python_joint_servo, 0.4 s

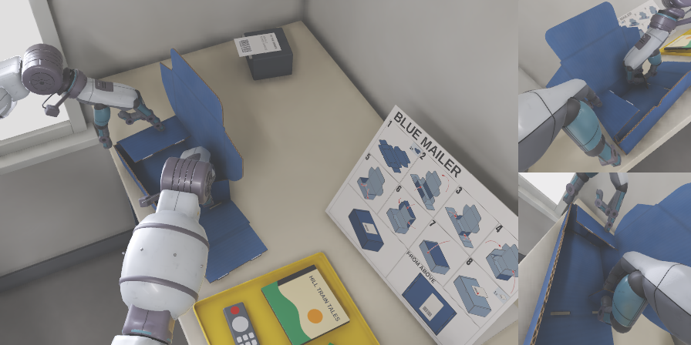R joints 43 19 -43 91 36 -58 -22, 722 36 35, 27 -5 -96, 50 86 9, 0, tips 23 40 132, 29 58 133, 9 57 78. L joints 24 40 -18 109 46 -58 6, 656 243 87, 12 -16 -98, -91 37 -17, 75, tips 21 6 153, 21 -124 154, 8 -54 93. Torso joints 554. Base. Camera 300 -715 1141, 38 50 -77, 80 -61 0
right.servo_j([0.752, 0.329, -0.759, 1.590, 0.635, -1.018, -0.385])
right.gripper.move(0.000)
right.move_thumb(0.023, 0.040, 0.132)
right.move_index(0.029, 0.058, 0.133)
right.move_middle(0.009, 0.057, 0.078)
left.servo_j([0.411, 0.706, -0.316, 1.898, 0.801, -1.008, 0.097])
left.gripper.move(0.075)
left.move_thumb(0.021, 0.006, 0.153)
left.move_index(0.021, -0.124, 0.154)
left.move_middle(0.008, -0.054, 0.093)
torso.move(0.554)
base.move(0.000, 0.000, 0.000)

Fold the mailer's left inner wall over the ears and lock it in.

right.servo_j([0.747, 0.327, -0.762, 1.581, 0.633, -1.001, -0.393])
right.move_thumb(0.027, 0.054, 0.126)
right.move_index(0.031, 0.046, 0.124)
right.move_middle(0.009, 0.056, 0.079)
left.servo_j([0.420, 0.703, -0.332, 1.879, 0.799, -0.963, 0.038])
left.gripper.move(0.050)
left.move_thumb(0.021, -0.011, 0.153)
left.move_index(0.021, -0.104, 0.154)
left.move_middle(0.009, -0.054, 0.093)
torso.move(0.552)
